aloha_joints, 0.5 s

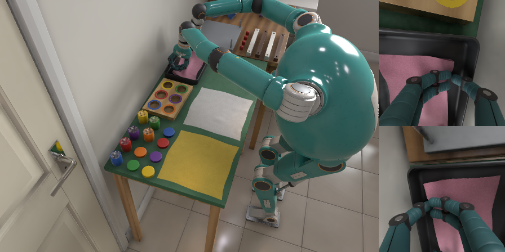R joints 86 66 -56 86 75 -80 -141, 623 -288 22, 21 1 -98, -98 -1 -21, 0, tips 0 -22 144, 12 -15 132, -12 -14 133. L joints 119 2 -88 29 -88 74 53, 624 -132 18, 20 0 -98, 98 0 20, 1, tips 0 26 144, 12 8 137, -12 9 137. Torso joints 384. Base. Camera 181 1010 1009, 21 -62 -76, -94 -33 1
[2.078, 0.030, -1.540, 0.501, -1.542, 1.298, 0.931, 0.00, 0.000, 0.026, 0.144, 0.012, 0.008, 0.137, -0.012, 0.009, 0.137, 1.507, 1.145, -0.976, 1.498, 1.310, -1.402, -2.463, 0.00, 0.000, -0.022, 0.144, 0.012, -0.015, 0.132, -0.012, -0.014, 0.133, 0.384, 0.000, 0.000, 0.000]

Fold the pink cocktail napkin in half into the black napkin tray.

[2.078, 0.028, -1.540, 0.497, -1.542, 1.297, 0.929, 0.03, 0.000, 0.015, 0.140, 0.012, -0.005, 0.145, -0.012, -0.006, 0.145, 1.507, 1.145, -0.976, 1.497, 1.311, -1.402, -2.463, 0.00, 0.000, -0.016, 0.141, 0.012, -0.014, 0.134, -0.012, -0.013, 0.134, 0.384, 0.000, 0.000, 0.000]
